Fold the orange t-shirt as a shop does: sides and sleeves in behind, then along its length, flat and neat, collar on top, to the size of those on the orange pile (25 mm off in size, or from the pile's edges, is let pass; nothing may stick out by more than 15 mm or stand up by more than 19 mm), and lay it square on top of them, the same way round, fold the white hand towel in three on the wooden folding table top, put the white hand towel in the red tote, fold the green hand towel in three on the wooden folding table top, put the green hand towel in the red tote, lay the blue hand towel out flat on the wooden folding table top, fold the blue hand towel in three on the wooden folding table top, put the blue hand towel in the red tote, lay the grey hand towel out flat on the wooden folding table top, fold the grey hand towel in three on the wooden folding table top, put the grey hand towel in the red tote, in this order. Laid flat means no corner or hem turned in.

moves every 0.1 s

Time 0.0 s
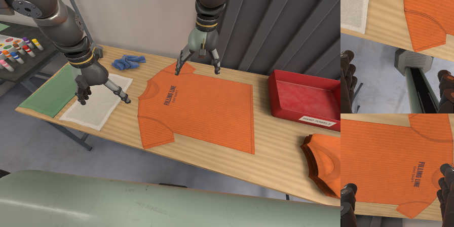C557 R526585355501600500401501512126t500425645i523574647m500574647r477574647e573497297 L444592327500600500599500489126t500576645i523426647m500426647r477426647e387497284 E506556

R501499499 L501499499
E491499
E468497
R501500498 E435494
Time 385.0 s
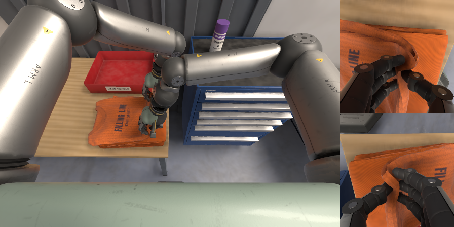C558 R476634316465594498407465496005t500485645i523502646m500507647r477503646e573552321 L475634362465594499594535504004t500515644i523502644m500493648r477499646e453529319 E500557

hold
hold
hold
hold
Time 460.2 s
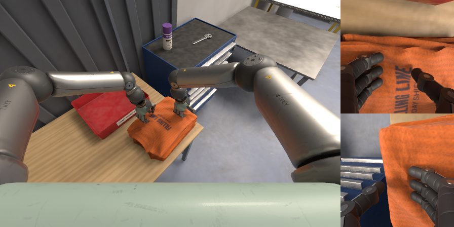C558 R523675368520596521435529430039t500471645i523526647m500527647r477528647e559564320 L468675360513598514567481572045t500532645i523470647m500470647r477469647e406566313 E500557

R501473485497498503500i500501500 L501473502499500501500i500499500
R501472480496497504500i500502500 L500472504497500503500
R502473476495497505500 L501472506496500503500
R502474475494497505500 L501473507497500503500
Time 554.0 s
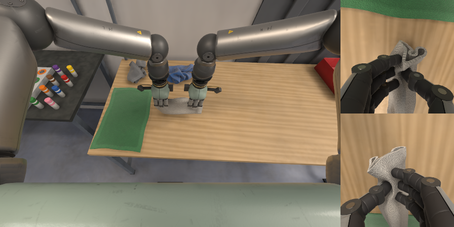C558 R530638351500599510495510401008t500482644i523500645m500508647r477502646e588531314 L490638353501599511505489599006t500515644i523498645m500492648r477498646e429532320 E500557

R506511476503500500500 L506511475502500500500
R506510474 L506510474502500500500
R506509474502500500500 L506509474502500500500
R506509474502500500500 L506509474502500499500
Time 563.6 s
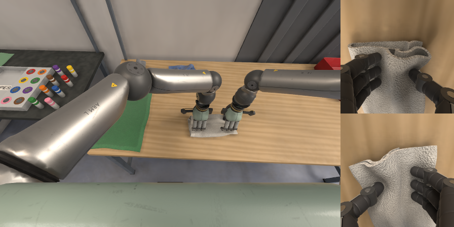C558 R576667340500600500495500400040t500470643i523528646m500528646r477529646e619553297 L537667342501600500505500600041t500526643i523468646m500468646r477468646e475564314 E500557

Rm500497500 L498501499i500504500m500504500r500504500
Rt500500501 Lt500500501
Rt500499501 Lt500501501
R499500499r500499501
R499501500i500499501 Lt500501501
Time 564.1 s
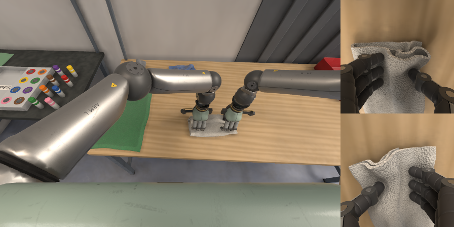C558 R576668340500600500495500400038t500470644i523526646m500526646r477526646e619553297 L537667342501600500505500600038t500526644i523471646m500471646r477471646e475565314 E500557

Lt500501501
Rt500499500
hold
Rm500499501 L499501500t500501500
hold
Rt500499501
hold
Rr500499500
Ri500499500
hold
Rt500498500i500500499m500500499r500500499 Lt500502500i500500501m500500501r500500501
Rt500495500i500505500m500506500r500505500 Lt500507501i500496501m500496501r500496501
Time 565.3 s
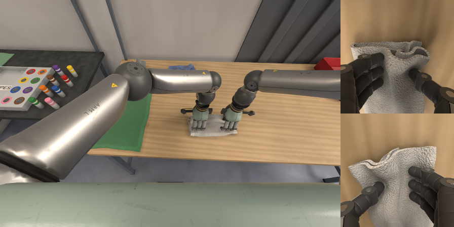C558 R576668340500600500495500400038t500470645i523526646m500526647r477526646e619553297 L537667342501600500505500600039t500528644i523471647m500471647r477471647e475565314 E500557

Rt500491500i500511500m500512500r500511500 Lt500512501i500491500m500492500r500492500
Rt500490500i500512500m500513500r500512500 Lt500512501i500490500m500490500r500491500
Rt500490501i500511500m500511500r500511500 Lt500511500i500491500m500491500r500491499
Rt500491501i500508500m500508500r500508500 Lt500509500i500493500m500493500
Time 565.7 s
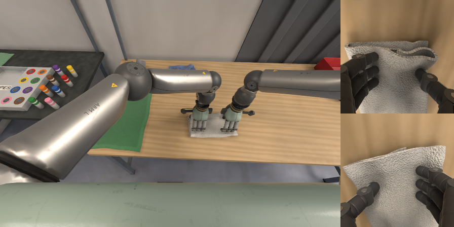C558 R576668340500600500495500400060t500461645i523538646m500538647r477538646e619553297 L537667342501600500505500600059t500539645i523462647m500463647r477462647e475565314 E500557

Ri500506500m500506500r500506500 Lt500507500m500494500r500495500
Rt500495500 Lt500505500i500496500
hold
Rt500502500i500499500m500499500r500499500 Lt500501500i500499500m500498500r500499500
Rt500508499i500495500m500495500r500495500 Lt500495500i500503500m500502500r500502500
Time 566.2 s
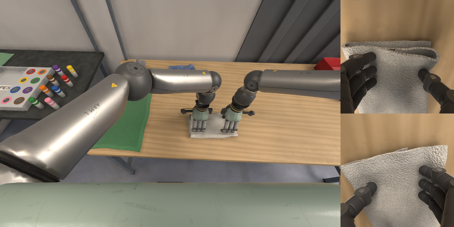C558 R576668340500600500495500400066t500458645i523541646m500542647r477541646e619553297 L537667342501600500505500600065t500542645i523459646m500460646r477459647e475565314 E500557

Rt500513499i500493500m500492500r500493500 Lt500490499i500505500m500505500r500505500
Rt500513498i500493499r500493499 L499500498t500488499i500507500m500506500r500507500
R499501498t500509499i500494500m500494500r500494500 Lm500506500
Ri500495500m500495500r500495500 Lt500495500i500505500m500505500r500505500
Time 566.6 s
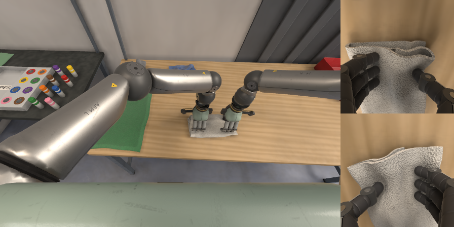C558 R576668340500600500495500400048t500469644i523535646m500535647r477535646e619553297 L537667342501600500505500600051t500533644i523464646m500465646r477464647e475565314 E500557

Rt500502500 Li500505500m500504500r500504500
Rt500501501i500497500 Lr500504500
Rt500500501 Lm500503500
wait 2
Lt500500501
Rt500499500i500500501 Lt500502501i500500501m500499500r500500499
Rt500494501i500504501m500504500r500504501 Lt500507500i500495500m500494500r500495500
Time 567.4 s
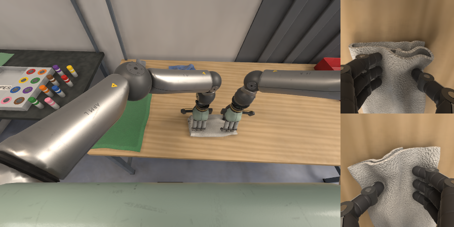C558 R576668340500600500495500400045t500470644i523532646m500532647r477532646e619553297 L537667342501600500505500600046t500532645i523468647m500469646r477468647e475565314 E500557

Rt500488501i500509500m500508500r500509501 Lt500513500i500489500m500488500r500489500
Rt500487501i500510500m500510500r500510501 L499501499t500514500i500488500m500487500r500488500
Rt500488500i500509500m500509500r500509500 Lt500512500i500489500m500489500r500490500
Rt500490500i500507500m500507500r500507500 Lt500510500i500491500m500491500r500492500
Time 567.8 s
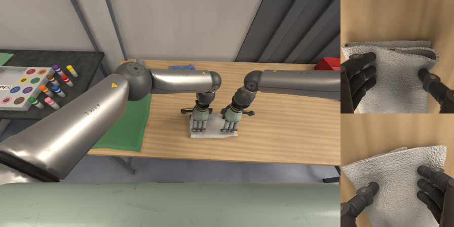C558 R576668340500600500495500400061t500461645i523539647m500540647r477539647e619553297 L537667342501600500505500600066t500542645i523459647m500459646r477458646e475565314 E500557

Rt500491500r500505499
R500500499t500493500i500504500 Lt500506500i500495500m500495500r500498500
hold
Lt500497500i500501500m500501500r500501500
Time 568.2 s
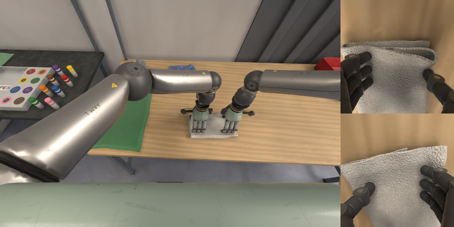C558 R576668340500600500495500400071t500455645i523544647m500543647r477544646e619553297 L537668342501600500505500600080t500550645i523452647m500452646r477453647e475565314 E500557

Rt500498500i500501500m500501500 Lt500490500i500505500m500505500r500504500
Rt500504500i500498500m500498500r500498500 Lt500485499i500507500m500508500r500507500
Rt500508500i500496500m500496500r500495501 Lt500486499i500507500m500508500
Rt500510500i500495500m500495500r500494501 Lt500490499i500507500m500507500r500507500
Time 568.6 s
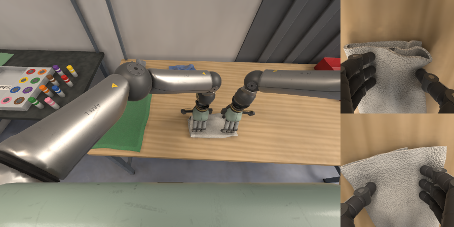C558 R576668340500600500495500400066t500458645i523542647m500541647r477542647e619553297 L537668342501600500505500600060t500537644i523459647m500459646r477459647e475565314 E500557

Ri500495500r500495500 L499500500i500507500m500507500r500506500
Ri500496500m500496500r500496500 Lt500497500m500506500r500505500
Ri500496500m500496500r500497500 Li500505500m500505500r500504500
R499500499t500502500r500497500 Lr500503500
Ri500497500 Lt500500501
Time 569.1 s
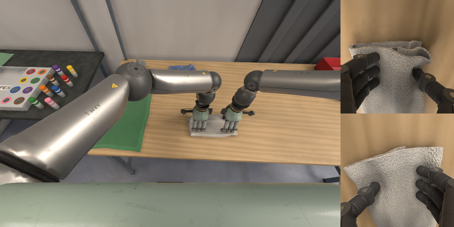C558 R576668340500600500495500400056t500463645i523538647m500537647r477538647e619553297 L537668342501600500505500600051t500534644i523465647m500465646r477464647e475565314 E500557

Rm500498500 Lm500502500r500502500
hold
Rt500501500
R499498499 L499498499m500502500
R499494499 L499494499
R499489499 L499489499
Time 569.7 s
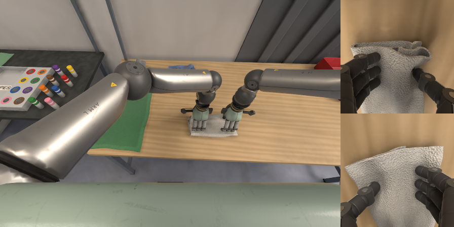C558 R576666340500600500495500400055t500463645i523536647m500535647r477536647e619553297 L537666342501600500505500600050t500534645i523466647m500467646r477466647e475564314 E500557

R499484499r500499500 L499484499i500501500r500501500
R500480499t500498500i500501500m500501500r500501500 L498481498500501501500i500501500
R499479499t500494500i500504500m500505500r500504500 L498480498t500504500i500498500m500497500r500498500
R499480499t500492500i500506500m500507500r500506500 L499481498t500508500i500494500m500493500r500494500
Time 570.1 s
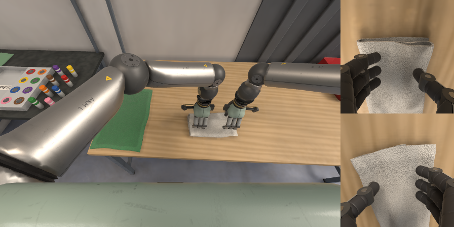C558 R576658340500600500495500400060t500461645i523538647m500538647r477538647e621549295 L537658342500600500506500600052t500535645i523465647m500466646r477465647e473560315 E500557

R499481500t500494500 L499481499t500511500i500491500m500490500r500491500
R499483499499501500500 L499483499t500510500i500491500m500491500r500491500
R499486499 L499486499m500494500
R499491499 L499491499e502492499
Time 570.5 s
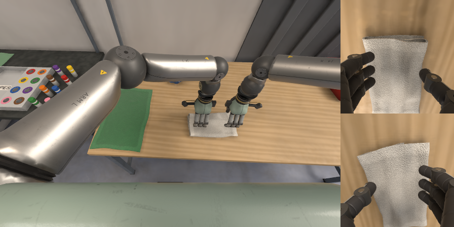C558 R576653340500600499494499400068t500457645i523542647m500542647r477542647e622546294 L537652342500600500506500600070t500545645i523457647m500457647r477457647e472556316 E500557

Le504494499
hold
hold
L498499499
hold
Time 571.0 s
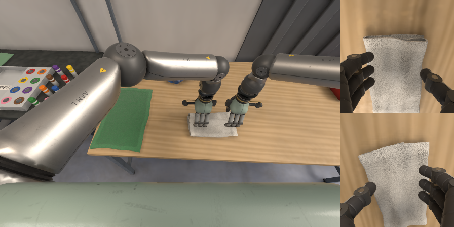C558 R576652340500600499494499400068t500457645i523542647m500542647r477542647e622546294 L537651342500600500506500600073t500546645i523456647m500456647r477456647e472554316 E500557

hold
hold
R498499499
hold
R499499499
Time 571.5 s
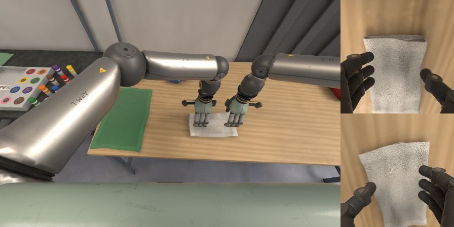C558 R576652340500600499494499400068t500457645i523542647m500542647r477542647e622546294 L537651342500600500506500600073t500546645i523456647m500456647r477456647e472554316 E500557

hold
Rt500502500i500498500m500498500r500498500 L499500499t500498500i500502500m500502500r500502500
R500502500t500505500i500495500m500495500r500495500 L499503499t500495500i500505500m500505500r500505500
R500506500 L500506499
R500511501t500501500i500500499m500499500r500499500 L500511499t500495500i500505500m500505500r500505500
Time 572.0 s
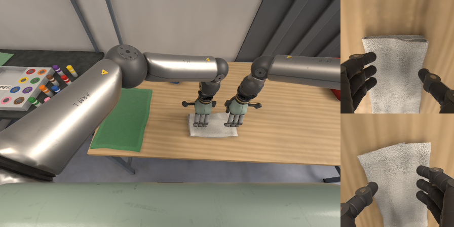C558 R576653340500600499494499400061t500460645i523538647m500538647r477538647e622547294 L537653342500600500506500600066t500543645i523459647m500459647r477459647e473555316 E500557

R501514502501499500500t500504500i500498500m500498500r500498500 L500514500500499500500t500495500i500505500m500505500r500505500
R501516502t500501500 L500516501t500499500i500501500m500501500r500501500
R500515502t500503500 L501516500t500496500i500502500m500502500r500502500
R500515500t500508499i500496500m500495500r500495500e494506507 L500516499t500499500
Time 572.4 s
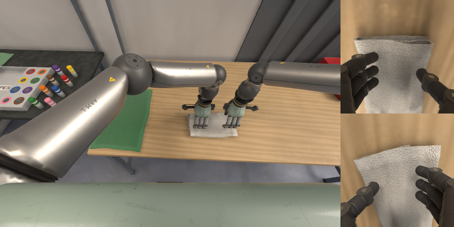C558 R577660341500600500495500400058t500462645i523537647m500537647r477537647e620550295 L537660342500600500505500600060t500540645i523462647m500462647r477462647e476559314 E500557

R500515500t500502500i500499500m500499500r500499500 L499515499t500498500
R500512499t500499500 L499512499t500493499i500504500m500504500r500504500
R499509498m500501500 L499509498t500498500i500501500m500501500r500501500
R499504499 L499504498
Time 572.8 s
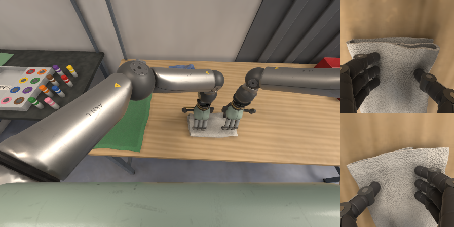C558 R577666341500600500495500400055t500463645i523535647m500536647r477535647e619552297 L538666342500600500505500600053t500536645i523465647m500465647r477465647e477563313 E500557

Lt500502500
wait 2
Lt500501500
Lt500501500
L498499499
hold
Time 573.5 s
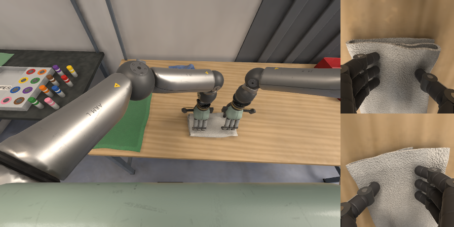C558 R577666342500600500495500400055t500463645i523535647m500536647r477536647e619553297 L537666342500600500505500600055t500537645i523465647m500464647r477464647e477563313 E500557

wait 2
R499500499
R499501499 L499501499
R499502499 L499502499
R499503499 L499502499
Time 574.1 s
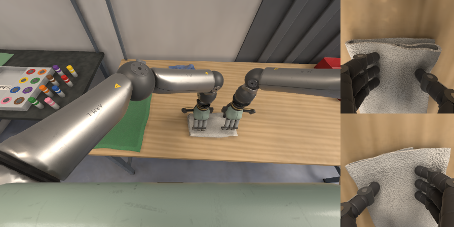C558 R577667342500600500495500400055t500463645i523535647m500536647r477536647e619553297 L537667342500600500505500600056t500537645i523464647m500464647r477464647e477564313 E500557

R499503499 L498502499
R499502499 Lt500501501
R499502499 L499502499
hold
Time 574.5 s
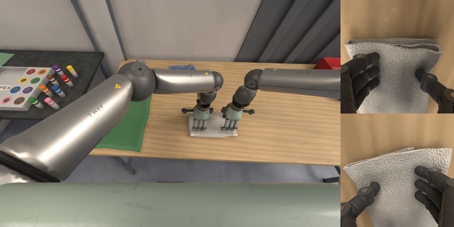C558 R577668342500600500495500400055t500463645i523535647m500536647r477535647e619554298 L537667343500600500505500600056t500537645i523464647m500464647r477464647e478564313 E500557

R499502499 L498502499
Lt500501500
R499502499i500501500
L498503499
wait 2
Rt500499500r500501500
Lt500501500
hold
R499502499
Rt500499501
hold
Rt500503500i500497500m500497500r500497500 Lt500497500i500503500m500503500r500503500
Rt500505500i500495500m500495500r500495500 Lt500495500i500505500m500505500r500505500
R499503499t500505500
